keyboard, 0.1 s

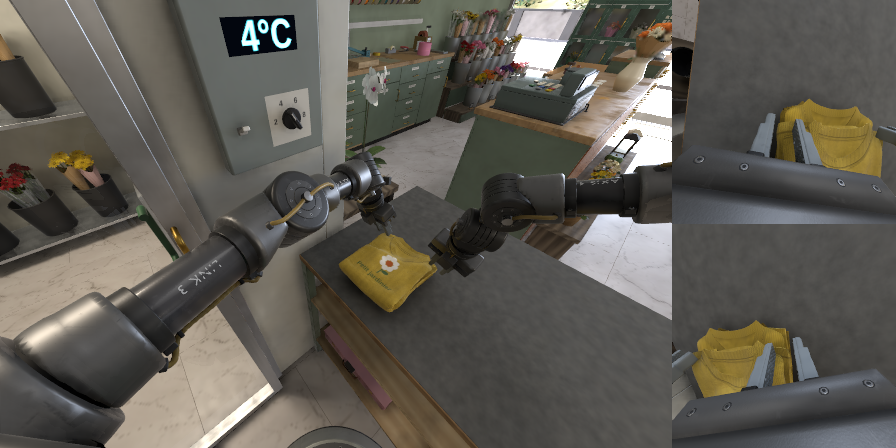R 283 537 406, -4 96 29, 67 24 -70, 26. L 154 536 551, 40 91 8, 58 -19 -79, 26. Base. Camera 1400, 0 68 73, 100 0 0

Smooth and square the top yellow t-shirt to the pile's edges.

L> f1
